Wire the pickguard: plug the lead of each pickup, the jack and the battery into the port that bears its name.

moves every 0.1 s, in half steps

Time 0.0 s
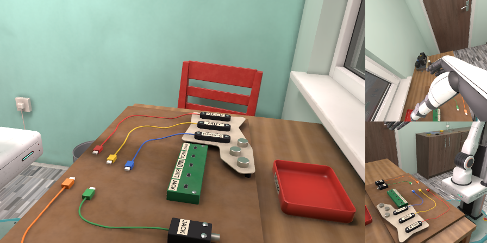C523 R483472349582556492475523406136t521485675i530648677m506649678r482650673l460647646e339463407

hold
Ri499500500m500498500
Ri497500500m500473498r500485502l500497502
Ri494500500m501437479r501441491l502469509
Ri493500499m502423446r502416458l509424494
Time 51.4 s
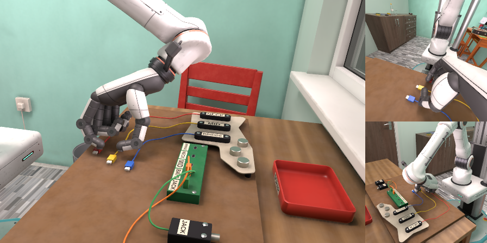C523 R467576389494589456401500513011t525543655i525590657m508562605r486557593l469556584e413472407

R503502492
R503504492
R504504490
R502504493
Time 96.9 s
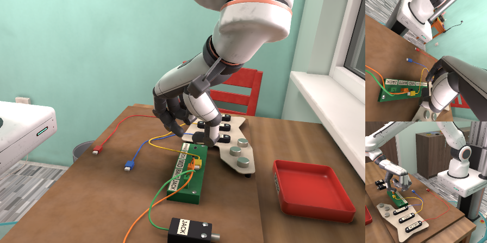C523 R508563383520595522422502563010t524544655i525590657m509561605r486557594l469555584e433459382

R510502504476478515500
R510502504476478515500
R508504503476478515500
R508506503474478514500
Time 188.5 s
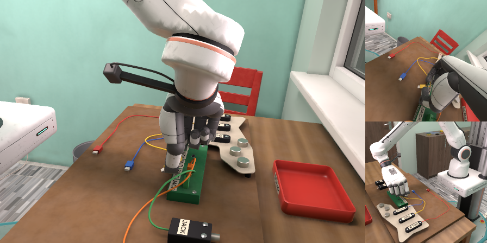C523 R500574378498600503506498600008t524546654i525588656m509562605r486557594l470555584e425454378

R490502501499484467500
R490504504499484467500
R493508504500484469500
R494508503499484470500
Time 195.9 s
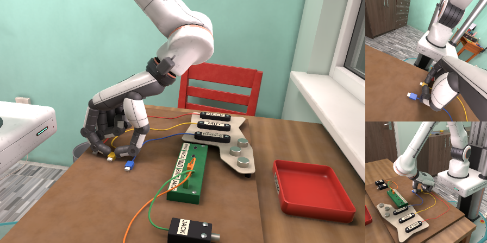C523 R469579389496598480402501522000t525551655i526581657m509564589r486560580l469559573e424451399

R499498499
hold
hold
hold
hold
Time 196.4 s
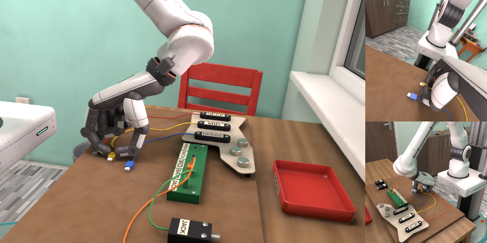C523 R469578389496598480402501522000t524551655i526581657m509564589r486560580l469559573e424451399

hold
R499496499
hold
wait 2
Rt500503499i501497499
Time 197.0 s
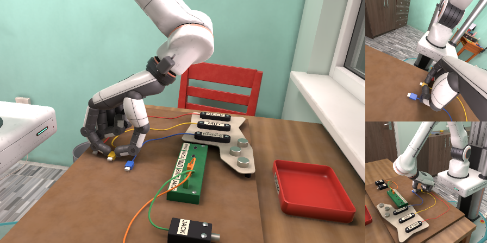C523 R469578388496598480402501522000t524551655i526581657m509564589r486560580l469559573e424451399

Rt500501500i500499500
Rt500499500i500501500
Rt500498500i499502500
Rt500497500i499503500
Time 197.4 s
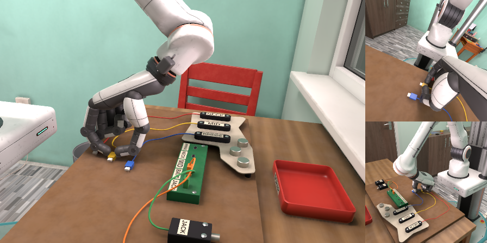C523 R469578388496598480402501522001t524550655i526581657m509564589r486560580l469559573e424451399

Rt500494500i499507500m500499505r500499502l501498503
Rt500494500i499507500m500498510r500499505l501497504
Ri499505499m500497511r500499505l501497508
Rm500499509r500498509l500499505
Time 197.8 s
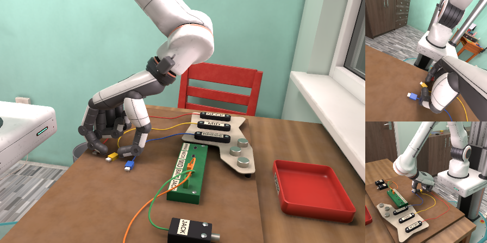C523 R469578388496598480402501522010t524544655i525589657m509562598r486559584l469556577e424451399

Rm500500503
Rm499500503r500499507l501500502
Rm499500503r500500503l501499504
Rr500500503
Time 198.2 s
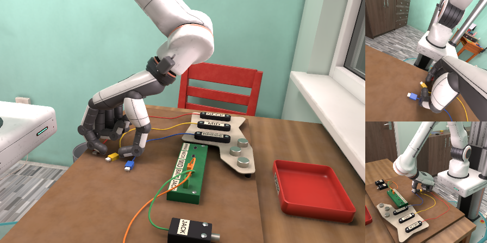C523 R469578388496598480402501522011t524543655i525590656m509561603r486557593l470555582e424451399

hold
Rl500500501
R497496500
R497490500
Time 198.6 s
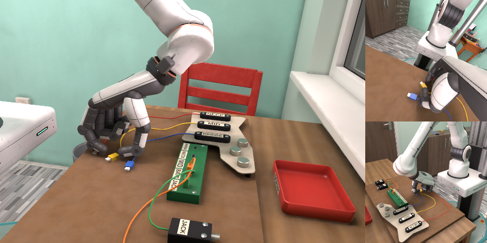C523 R469578388496598480402501522011t524543655i525590656m509561605r486557594l470555584e424451399

R499482499
R501476504493498501500
R503470514482496504500
R505468520477496505500
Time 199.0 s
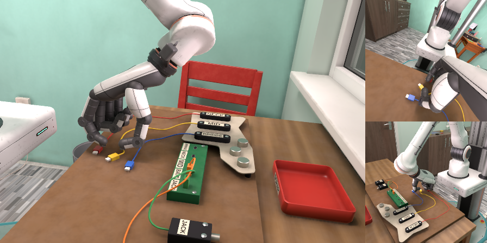C523 R469574389496597476402501521011t524543655i525590656m509561605r486557594l470555584e422450401

R505472517479498504500
R504478513483498503500
R501484510487498504500
R499492504
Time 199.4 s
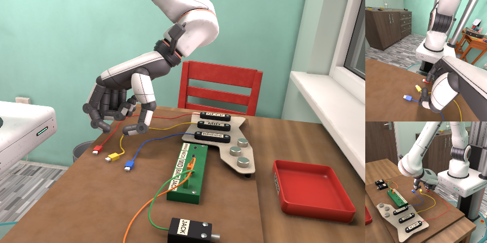C523 R470568392494592462402501519011t524543655i525590656m509561605r486557594l470555584e423451405

R500498500497500500500
hold
hold
Ri500500501
Rt500496505i498506508
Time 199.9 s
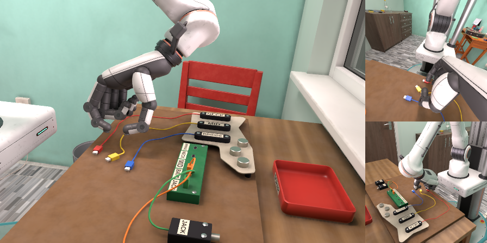C523 R470567393493591460402501519011t524543655i525591657m509561605r486557594l470555584e424451405

Rt500481517i497524519
Rt501462522i496544520
Rt499454515i498544510
Rt498462504i501527501
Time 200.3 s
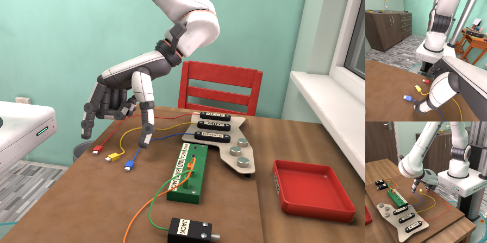C523 R470567393493591460402501519070t524507678i520634679m508562605r486557594l470555584e424451405

Rt497479498i501515497
Rt498491498
hold
Rt499502501i500499501
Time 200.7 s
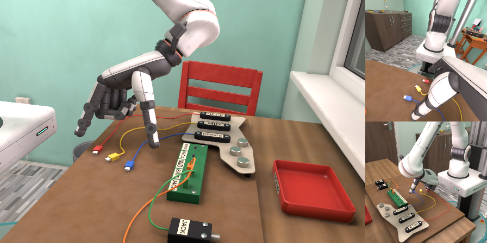C523 R470567393493591460402501519099t521485675i521649676m508562605r486557594l470555584e424451405

Rt500509501i500493502
Rt500512501i500488502
Rt500512501i500488501
Ri500493499
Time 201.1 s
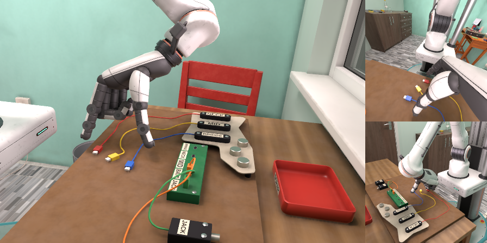C523 R470567393493591460402501519078t521497677i521633680m508562605r486557594l470555584e424451405

Rt500504500
Ri500495499
Rt500501498i500490500
Rt500507500i500489500
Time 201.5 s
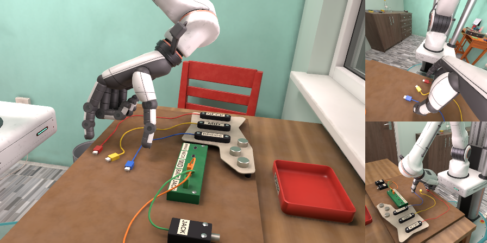C523 R470567393493591460402501519070t521501677i521624678m508562605r486557594l470555584e424451405

Rt500511500i500490500
Rt500511500i500490500
Rt500510500i500489500
Rt500510500i500488500
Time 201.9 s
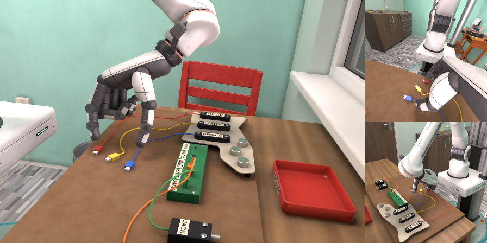C523 R470567393493591460402501519050t521515677i521611678m508562605r486557594l470555584e424451405

Rt500510500i500488500
Rt500510500i500487500
Rt500510500i500487500
Rt500510500i500492500
